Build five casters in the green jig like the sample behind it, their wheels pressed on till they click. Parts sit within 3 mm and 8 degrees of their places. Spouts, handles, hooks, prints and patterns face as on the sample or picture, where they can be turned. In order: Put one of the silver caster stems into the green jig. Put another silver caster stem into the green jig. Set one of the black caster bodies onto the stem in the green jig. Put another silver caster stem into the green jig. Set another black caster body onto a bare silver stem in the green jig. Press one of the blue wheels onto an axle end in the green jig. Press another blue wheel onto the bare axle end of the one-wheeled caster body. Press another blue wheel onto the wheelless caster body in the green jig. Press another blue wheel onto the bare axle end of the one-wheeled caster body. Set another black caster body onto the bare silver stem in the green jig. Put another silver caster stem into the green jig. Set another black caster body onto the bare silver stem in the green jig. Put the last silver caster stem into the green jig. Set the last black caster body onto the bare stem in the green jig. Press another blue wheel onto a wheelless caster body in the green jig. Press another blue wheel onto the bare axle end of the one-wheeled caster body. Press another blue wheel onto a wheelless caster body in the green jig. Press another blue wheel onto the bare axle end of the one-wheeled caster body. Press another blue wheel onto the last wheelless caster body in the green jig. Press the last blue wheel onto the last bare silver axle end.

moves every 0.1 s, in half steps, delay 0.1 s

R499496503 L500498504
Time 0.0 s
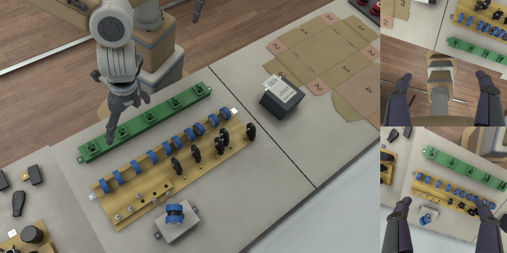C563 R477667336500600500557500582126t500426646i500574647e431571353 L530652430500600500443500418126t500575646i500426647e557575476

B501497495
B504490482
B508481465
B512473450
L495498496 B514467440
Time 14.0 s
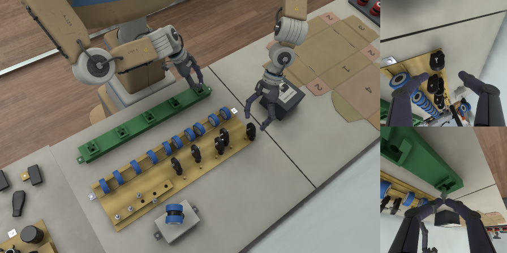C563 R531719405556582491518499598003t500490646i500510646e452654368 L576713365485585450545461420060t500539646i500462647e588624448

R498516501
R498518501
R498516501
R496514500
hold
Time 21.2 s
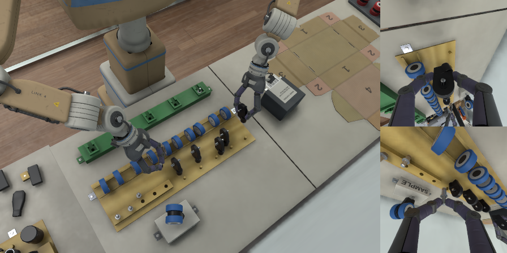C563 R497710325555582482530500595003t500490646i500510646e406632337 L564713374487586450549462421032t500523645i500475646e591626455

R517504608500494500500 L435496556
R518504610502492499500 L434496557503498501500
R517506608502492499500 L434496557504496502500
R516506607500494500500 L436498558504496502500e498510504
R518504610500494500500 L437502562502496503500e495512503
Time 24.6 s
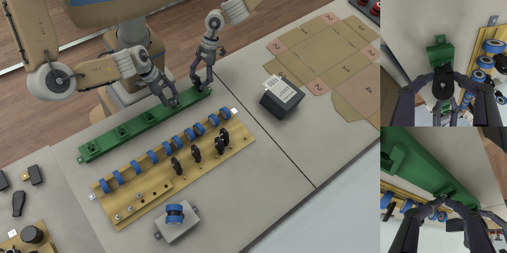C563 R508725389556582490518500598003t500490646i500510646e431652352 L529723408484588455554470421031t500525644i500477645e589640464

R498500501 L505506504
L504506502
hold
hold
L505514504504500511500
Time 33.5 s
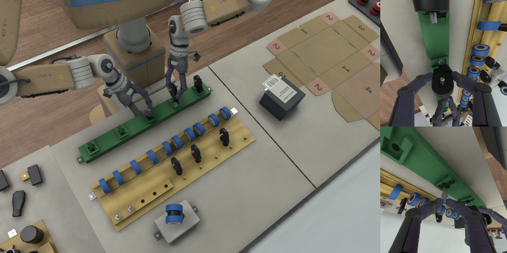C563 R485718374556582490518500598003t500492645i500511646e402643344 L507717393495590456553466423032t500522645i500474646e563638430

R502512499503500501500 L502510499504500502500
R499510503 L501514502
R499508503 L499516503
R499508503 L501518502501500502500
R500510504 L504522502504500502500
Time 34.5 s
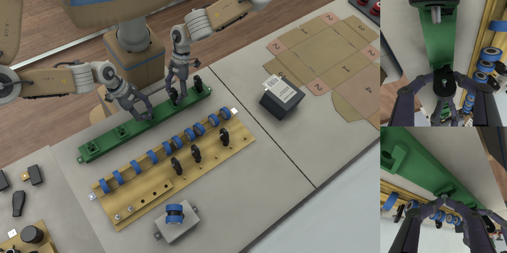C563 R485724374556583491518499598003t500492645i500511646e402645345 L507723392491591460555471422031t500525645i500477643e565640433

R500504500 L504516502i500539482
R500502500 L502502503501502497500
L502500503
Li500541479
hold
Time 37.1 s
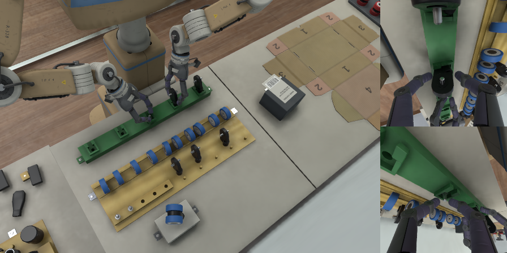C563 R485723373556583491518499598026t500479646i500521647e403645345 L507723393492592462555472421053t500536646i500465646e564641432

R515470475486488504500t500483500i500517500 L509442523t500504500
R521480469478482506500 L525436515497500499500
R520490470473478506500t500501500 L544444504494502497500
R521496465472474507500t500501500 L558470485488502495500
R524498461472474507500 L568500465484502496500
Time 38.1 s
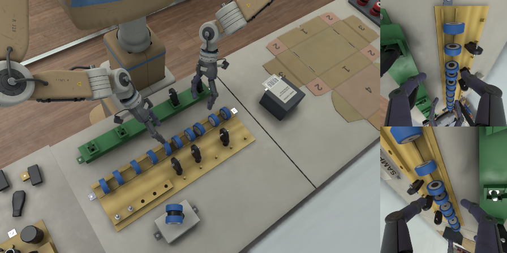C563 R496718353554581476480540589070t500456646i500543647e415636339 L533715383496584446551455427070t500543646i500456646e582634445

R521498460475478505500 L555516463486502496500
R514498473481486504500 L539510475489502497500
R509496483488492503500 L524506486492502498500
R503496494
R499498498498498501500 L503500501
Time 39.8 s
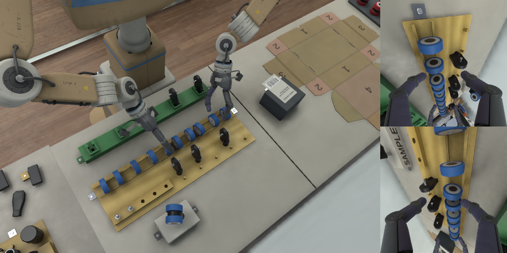C563 R501719345554579470465553577070t500456646i500543647e420634338 L544719375497579438548447430070t500543646i500456646e585635450

R500540500t500505500 L498542501t500495500i500505500
R501540502t500505500i500495500 L498540501t500495500i500505500
R499530503t500505500i500495500 L499530503t500495500i500505500
R497516502t500505500i500495500 L499518503t500495500i500505500
R498506504t500505500i500495500 Lt500495500i500505500
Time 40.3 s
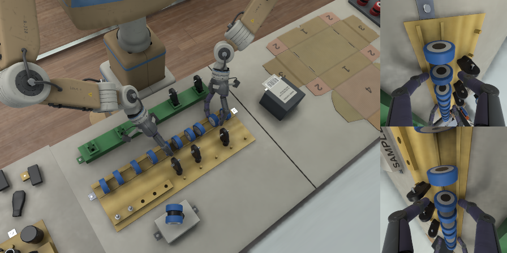C563 R501728345554579471465553577056t500464646i500536647e421639341 L544728374497579438548447430056t500536646i500463646e582640450

R498502501t500505500i500495500 Lt500495500i500504500
Rt500505500i500495500 Lt500495500i500504501
Rt500499500i500495500 L502498499t500501500i500504501
R499486498t500499500 L502488499t500495499i500508499
R502470499 L502476499t500482495i500525492
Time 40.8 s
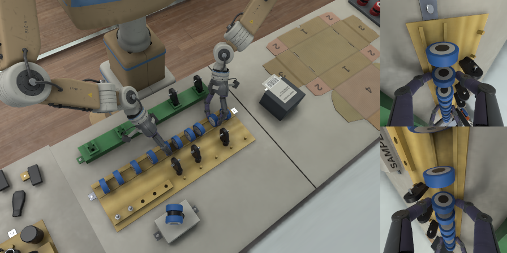C563 R501729345554579471465553577045t500468646i500530647e421640341 L544729375497579439548448430045t500531646i500469646e581640450

R505442504t500506499i500492498 L500452500t500470489i500541482
R508424514502500499500t500508499i500491498e499460482 L503434505t500469487i500545478
R523432535508496502500t500510498i500490497 L507434519505500504500t500467486i500545478
R540454558514492508500t500510498i500489497 L515444533512500509500
R556478576518490511500t500511498i500487497 L521466541521500513500t500468487
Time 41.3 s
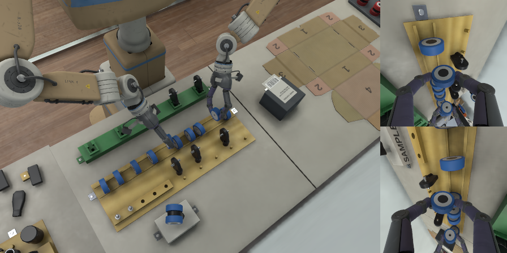C563 R503716348555579473464551578043t500469646i500528646e421633338 L545718376496579439549448430040t500528645i500471646e586634452

R562498587521490513500i500485496 L524486546526500517500
R561510589521490513500t500512497i500484496 L518498552530500520500
R561510589520488511500t500512497i500482495 L510502557529500518500e512476509
R558508591523486512500t500513497i500481495 L498506564525500515500e511482512
R549508592523488512500t500514496i500480494 L484508572519500512500
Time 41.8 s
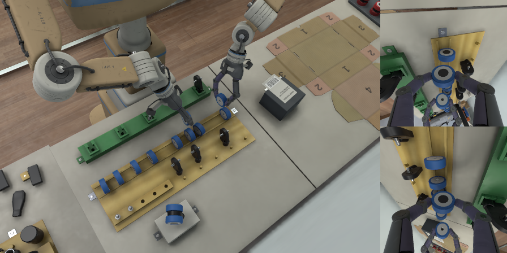C563 R521716372547588495451530582042t500470646i500528646e446635347 L549715390483590460555475421040t500528645i500471646e593624457

R530506596517492509500t500515496i500478494 L467510579511500507500
R509504599510494506500t500516496i500477493 L455510582
R486502596e528514532 L448508574
R471500586503498501500t500517495i500475492e516514523 L451504563
R470498559t500518494i500474491 L464502542
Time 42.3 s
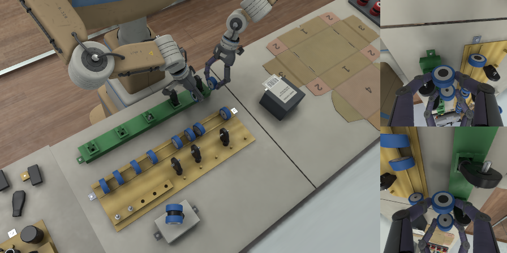C563 R525718395541591508444518581041t500470646i500528646e456638356 L541717409479591466556483419040t500528645i500471646e594627464

R479498535t500519494i500472490 L477500525
R487498517 L488500511
Rt500520494i500470489
Rt500521493i500469488
Rt500522493i500468488
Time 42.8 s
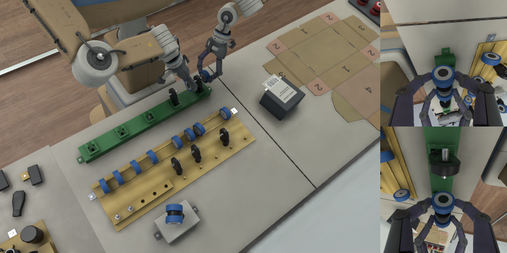C563 R521718404541591509444517581041t500470646i500528646e457640358 L536718415479592466556483419040t500528645i500471646e594630466

Rt500523492i500466486
hold
Rt500524491i500464485 L497496499
R497496499 L495496499
Rt500526491i500462484
Rt500526490i500461482
hold
Rt500528489i500459481
R499498503501500497500t500529489i500458480 L497496499
R501496506502500496500t500529488i500457479 L494496497
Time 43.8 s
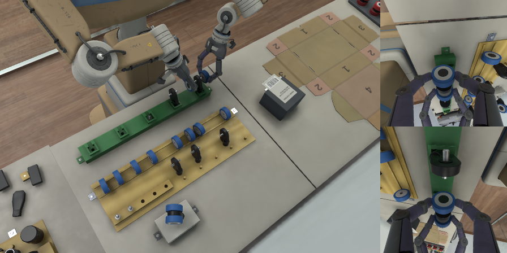C563 R521718404541591509444517581040t500471645i500528646e457640358 L536718415479592466556483419040t500528645i500471646e594630465

R504496507502500496500t500530488i500456478 L488494495500502500500
R508496509t500531487i500455477 L486496492
R510496510 L483496491
R511496512 L483498491
R513498511 L482498489
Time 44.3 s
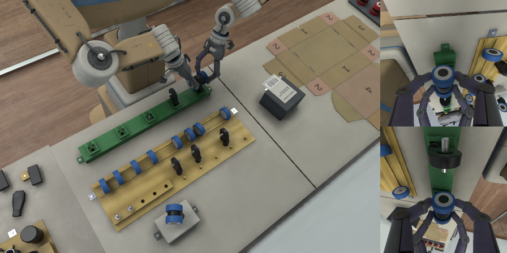C563 R523718406543590510444517581040t500471645i500528646e457641359 L533717413478592466555483419040t500528645i500471646e593630463

R514498513 L481498488
R514496513 L481498490
R515496514 L480498489
R516496516 L479496487
R515496514 L479498487498500504500
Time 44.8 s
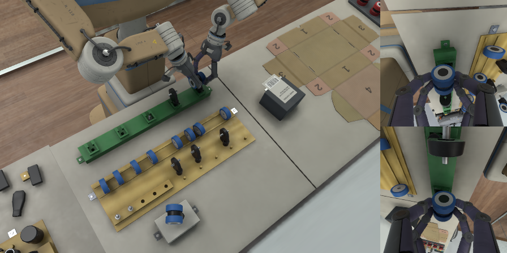C563 R525718407542590509444518581040t500472645i500528646e460641361 L532718412480592467555483419040t500528645i500471646e591631459

L480498489
hold
hold
R507496505510500501500 L491496492505500509500
R503494498515500505500 L500494493510500513500
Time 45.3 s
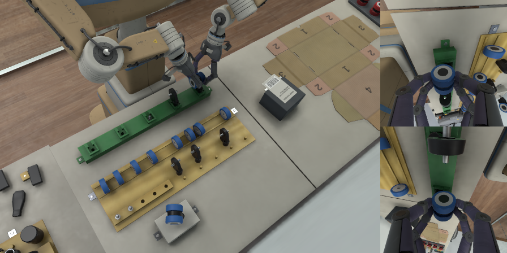C563 R525718407541591509444518581040t500472645i500528646e460640362 L532718412480592466556483419040t500527645i500471646e591631459

R502494492517500509500 L506494494512500514500e506478494
R499494491515500510500 L507494496512500514500
R497494495511500507500 L503496498509500508500
hold
hold
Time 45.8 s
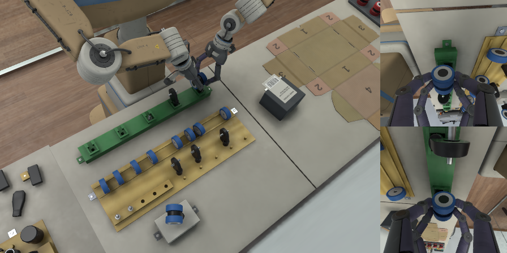C563 R526717406535591520443504582040t500472645i500528646e459639360 L533717411470592475557496418040t500527645i500471646e592627459

R496498500t500524492i500464485 Lt500476491i500536485
R497498499t500508498i500487497 L497498499t500492498i500513497
Rt500499500i500501500 Lt500501500i500499500
Rt500497500i500503500 Lt500503500i500497500
Rt500495500i500504500 Lt500505500i500496500
R497496502t500485501i500514500 L498496501t500515500i500487500
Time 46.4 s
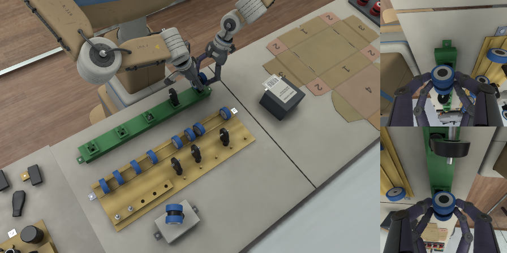C563 R526717406535591520443504582045t500470645i500531647e459639360 L533717411470592476557496418045t500529645i500468646e592627458

R497484502t500487501i500514500 L497490502t500514501i500486500
R497468502t500491501i500509500 L497480502t500510501i500491500
R490446494t500498500 L495464503i500498500
R483432482499500498500 L495450499
R468452454497500499500 L490448478499500498500
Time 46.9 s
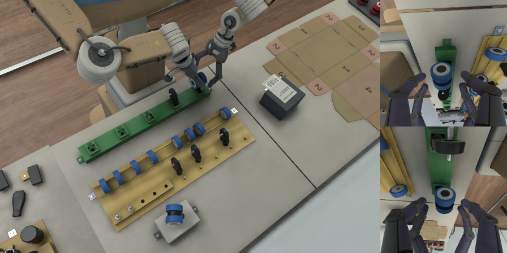C563 R525711405535591520444504582071t500456646i500544647e459636358 L533713411470592475557496418072t500544646i500455646e593625458

R457480426495500499500 L485456458
R451504411495500499500 L482480437496500498500
R451514411496498498500 L482504429495500496500
R452520412496498498500 L483516427495500496500
R452520412495500499500 L483518427495500496500
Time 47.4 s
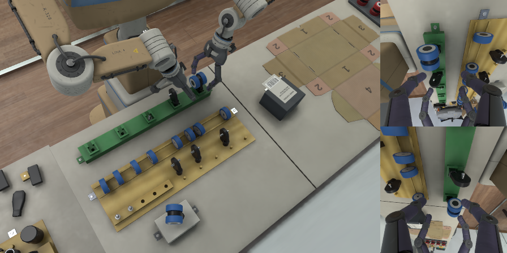C563 R515707387537591517443508582071t500456646i500544647e445632345 L530706399472592473557494418071t500544646i500456647e589621448

R451520411495500499500 L483520427495498496500
R451518408495500499500 L485522426493498495500
R452518410495500499500e437488479 L483522427493500495500
R453520411495500499500e442488483 L484520428495500496500
R452520410494500497500e445492488 L486520427495498496500
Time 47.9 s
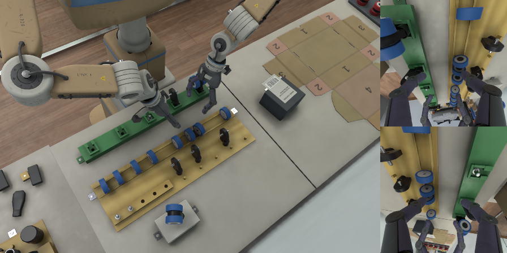C563 R503712363538592513443512581071t500456646i500544647e427631338 L526712379475592470557488418071t500544646i500456647e578625436

R453518414 L486518432494498497500
R456516419496500498500 L488516440494500497500
R464514431495498499500 L492514454495500496500
R474510451 L494508469
R485504470497500499500 L496504481
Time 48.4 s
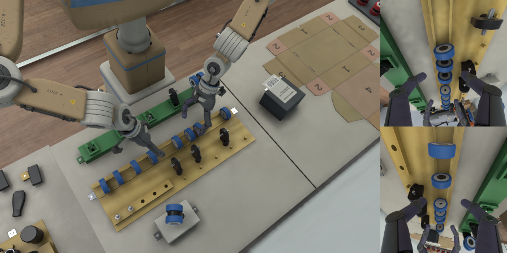C563 R491718340540591510443516580071t500456646i500544647e414629336 L522718361478592467556484419071t500544646i500456647e565628426

R493500488 L499500494497498499500
hold
hold
hold
hold
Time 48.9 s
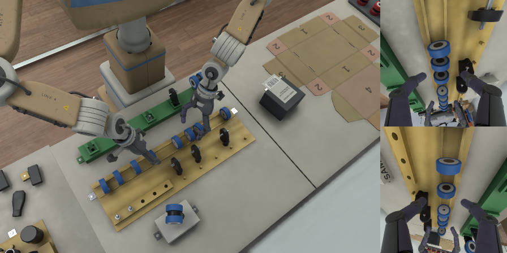C563 R489719336540591509443517580071t500456646i500544647e412629336 L522719359479591465557483420071t500544646i500456647e562629425

hold
R503496505 L503496505
hold
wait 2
R501512502t500505500i500495500 L499512503500502500500t500495500i500505500
R501528502 L499530503
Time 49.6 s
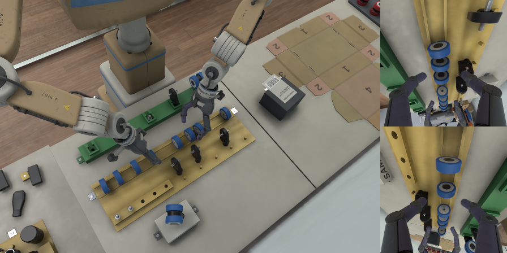C563 R489719336540591509443517580071t500456646i500544647e412629336 L522719359479591465557483420071t500544646i500456647e563629425

R501540502t500505500i500495500 L499540503t500495500i500505500
R499542503t500505500i500495500 L500540504t500495500i500505500
R501532502t500505500i500495500 L500530504t500495500i500505500
R499518503t500505500i500495500 L500518504t500495500i500505500
R499504503t500505500i500495500 L500506504t500495500i500505500
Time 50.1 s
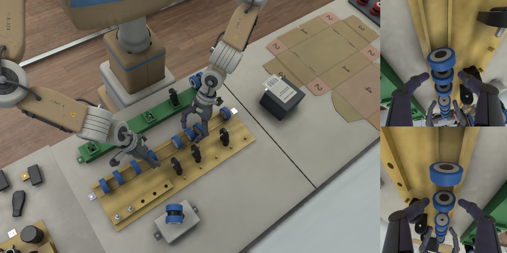C563 R490729336540591509443517580055t500465646i500536647e415635338 L522728359479591466556483419055t500536646i500464647e558635425

Rt500505500i500495500 Lt500495500i500505500
Rt500505500i500495500 Lt500495500i500505500
Rt500505500i500495500 Lt500495500i500505500
R500486504t500501500i500494500 L499486503t500498500i500501500
R501474509t500512497i500483496 L500470504t500488497i500518496
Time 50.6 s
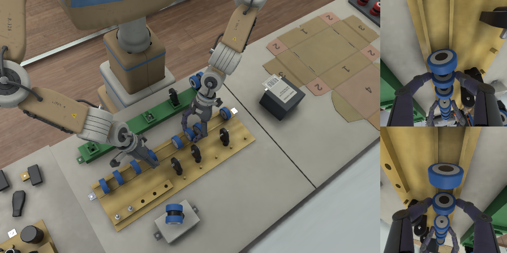C563 R489729336540591509443517580045t500470646i500531647e415635338 L522729359479591466556483419045t500530646i500469647e558635425

R505464532t500524491i500466486 L501446506t500476491i500535486
R512462560t500534485i500455476 L502432515t500468486i500547477e535454501
R515470586i500455477 L507436544i500545477
R517480601t500533486i500455477 L512460576t500468486i500546477
R518486607 L510488593
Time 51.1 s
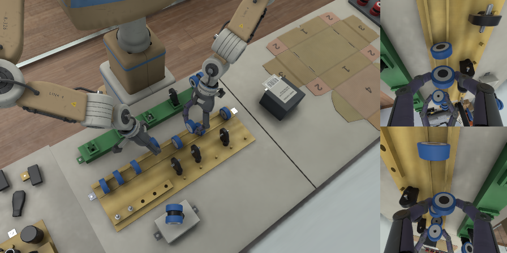C563 R491722347540591509443518580040t500472645i500529646e414633338 L523717363479591465556482419040t500527645i500471646e567627427

R518488607e536514509 L503508600
R517490606 L486516600
R517488606500502500500 L469512599
R515488598 L460506586
R512488585 L456502572
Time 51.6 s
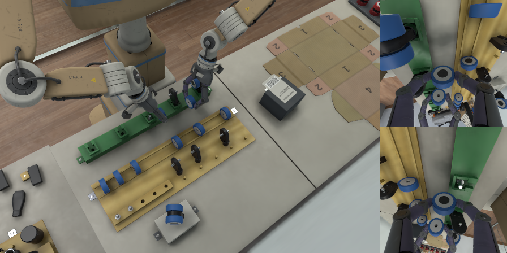C563 R496719374540591508444518581040t500472645i500529646e423638341 L521717387479591465556482419040t500527645i500471646e579629439

R508492562 L464500549
R504494539 L474498531
R502496520 L487498514
L496498505
hold
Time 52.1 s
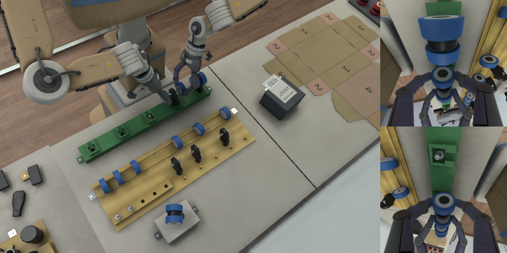C563 R498718389540591508444518581040t500472645i500529646e432642345 L514718399479591465556482419040t500527645i500471646e578633440

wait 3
R497498502 L498498501
hold
R498498501
L498498501
hold
hold
R502498503 L495496499
